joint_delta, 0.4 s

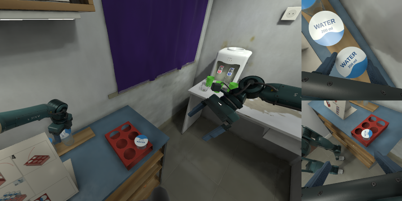R joints 96 58 -101 101 -46 65 -72, 430 -156 1053, -16 68 -72, 98 22 0, 110. L joints 75 58 -100 66 -106 70 105, 497 523 851, -1 29 -96, 100 0 -1, 73. Torso joints 442. Base. Camera 117 6 1386, 81 5 -59, 7 -100 0

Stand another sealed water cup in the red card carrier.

R500501500501500500500500 L535518511536498546503496 B500500500
